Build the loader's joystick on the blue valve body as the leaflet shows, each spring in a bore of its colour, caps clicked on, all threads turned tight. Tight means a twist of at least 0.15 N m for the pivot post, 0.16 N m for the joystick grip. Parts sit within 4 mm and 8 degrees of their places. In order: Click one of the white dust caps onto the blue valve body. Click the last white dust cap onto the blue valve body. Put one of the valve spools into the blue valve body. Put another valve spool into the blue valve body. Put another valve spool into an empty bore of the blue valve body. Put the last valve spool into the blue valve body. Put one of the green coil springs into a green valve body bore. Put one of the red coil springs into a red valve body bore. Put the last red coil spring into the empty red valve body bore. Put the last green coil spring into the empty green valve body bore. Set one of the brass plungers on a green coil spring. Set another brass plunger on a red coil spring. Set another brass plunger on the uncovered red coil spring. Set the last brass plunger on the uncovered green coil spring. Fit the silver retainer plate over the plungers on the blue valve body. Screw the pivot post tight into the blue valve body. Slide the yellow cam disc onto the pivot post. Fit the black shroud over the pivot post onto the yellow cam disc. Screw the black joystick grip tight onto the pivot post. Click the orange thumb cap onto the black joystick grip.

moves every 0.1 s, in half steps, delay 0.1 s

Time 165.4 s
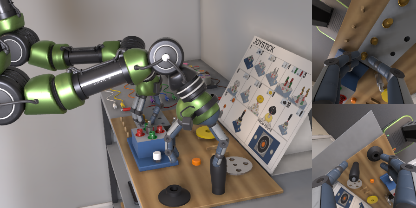C522 R516614455493600502404493528076t500453646i512546647m488546647e417572456 L487635554490599496575511565021t500519645i512482646m488481647e394572560

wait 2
Lt500496500i500505500m500505500
hold
L498500501t500496500i500505500m500506500
Lt500496500i500505500m500506500
Lt500496500i500505500m500506500
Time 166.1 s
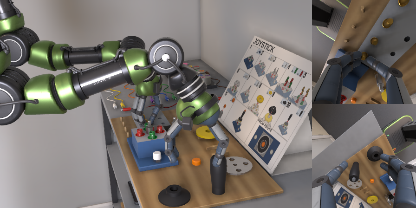C522 R516614455493600502404493528076t500453646i512546647m488546647e417572456 L486635554490599496575511565011t500515645i512487647m488486647e394572560

Lt500496500i500505500m500506500
Lt500501501i500501500m500506500
Lt500499499i500502499m500501499
Lt500496498i500504498m500502498
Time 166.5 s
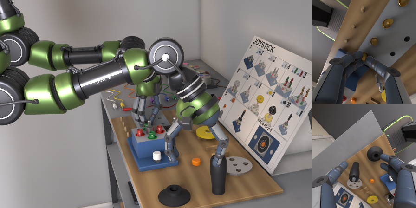C522 R516614455493600502404493528076t500453646i512546647m488546647e417572456 L487635554490599496575511566005t500513646i512489647m488493647e394572560

Lt500494497i500505498m500502498
Lt500495498
L498498499500498500500
L498492499i500505498
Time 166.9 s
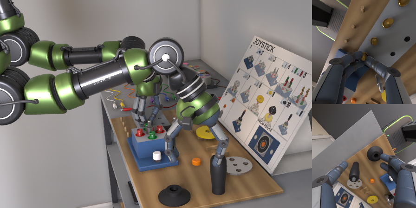C522 R516614455493600502404493528076t500453646i512546647m488546647e417572456 L487635554490599496575511566002t500511644i512489647m488495645e394572560

L498480501
L499466496
L500454485
L503442466
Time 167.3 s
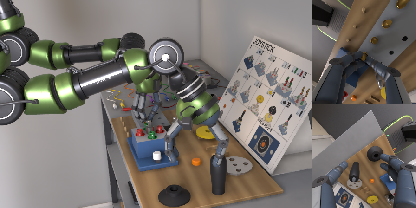C522 R516614455493600502404493528076t500453646i512546647m488546647e417572456 L487632554490599496574511566002t500511644i512489647m488495645e394572560

L505434445
L509428427
L511428412
L513432403
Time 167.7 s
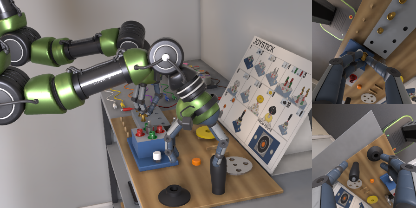C522 R516614455493600502404493528076t500453646i512546647m488546647e417572456 L488621545490599496574510566002t500511644i512489647m488495645e396571558

L513438399
L514452394500500500500
L514468392
L511492404
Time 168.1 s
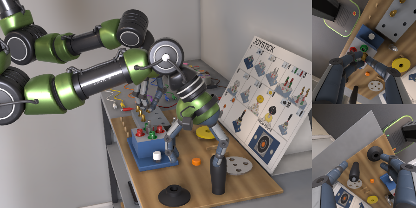C522 R516614455493600502404493528076t500453646i512546647m488546647e417572456 L491612528490599496574510566002t500511644i512489647m488495645e403569552

L509518427
L504532453
L502532477
L498522492
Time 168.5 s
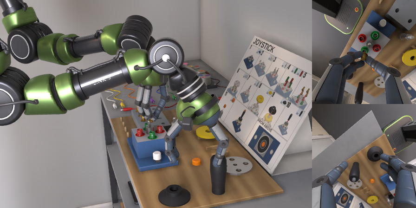C522 R516614455493600502404493528076t500453646i512546647m488546647e417572456 L492615516490599496574510566002t500511644i512489647m488495645e408566546

L498512499
L498506501
hold
hold
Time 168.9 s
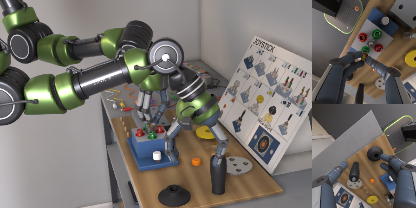C522 R516614455493600502404493528076t500453646i512546647m488546647e417572456 L492617515490599496574510566002t500511644i512489647m488495645e408566546

hold
hold
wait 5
L497502503499500502500t500497499i500506497
L495506505497500505500
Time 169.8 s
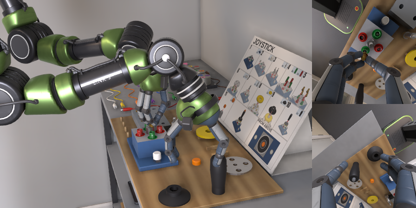C522 R516614455493600502404493528076t500453646i512546647m488546647e417572456 L492617515490599496574510566002t500511644i512489647m488495645e408566546

L495508505498500507500
L497510503
L499510502
L499512502501500502500
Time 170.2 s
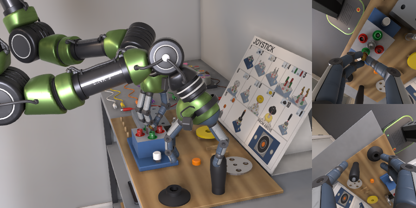C522 R516614455493600502404493528076t500453646i512546647m488546647e417572456 L492619515487599495574513566002t500511645i512489646m488495645e409566546

L497510503
L496510501
L496510501
L498508501
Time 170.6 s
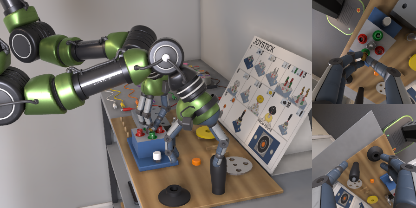C522 R516614455493600502404493528076t500453646i512546647m488546647e417572456 L492621515486599495574514566002t500511645i512489646m488495645e410566546

L498506501
hold
hold
hold
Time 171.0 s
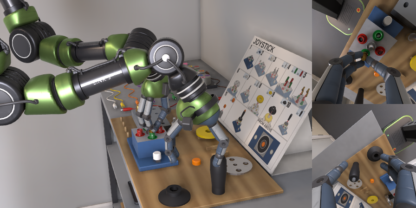C522 R516614455493600502404493528076t500453646i512546647m488546647e417572456 L492622515486599495574514566002t500511645i512489646m488495645e410566545

Lt500498500i500504499
Lt500499500i500501500
Lt500501500i500499500m500499500
Lt500502499i500498499m500497500
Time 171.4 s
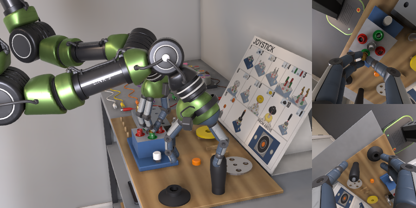C522 R516614455493600502404493528076t500453646i512546647m488546647e417572456 L492622515486599495574514566003t500512645i512489647m488495645e410566546

Lt500504499i500497499m500496500
Lt500506500i500495500m500492501
L499494502i500495501m500490501
L497492503t500503501
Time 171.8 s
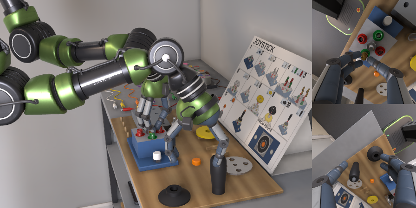C522 R516614455493600502404493528076t500453646i512546647m488546647e417572456 L492622515486599495574514566013t500517645i512485646m488489645e410566546

L497486503m500494501
L496484501i500499500
L498478501i500499500
L497472503
